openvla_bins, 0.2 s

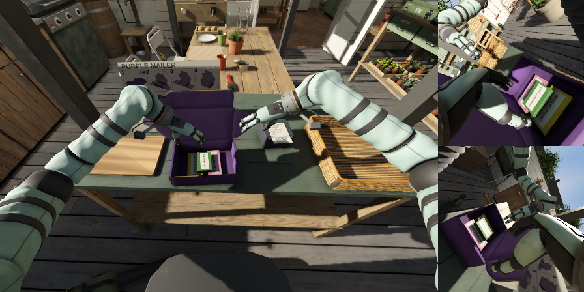R 113 -55 526, -27 39 88, -95 5 -31, 64, tips 13 1 104, 18 77 105, 4 78 105. L -100 -9 566, 8 55 83, -99 -4 13, 64, tips 13 -1 104, 18 -78 105, 3 -78 105. Base. Head 0 45. Camera 578, 0 -63 -78

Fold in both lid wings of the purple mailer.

117 115 126 132 112 104 201 128 128 128 128 128 128 128 128 128 107 116 116 141 148 141 203 128 128 128 128 128 128 128 128 128 128 128 128 128 128
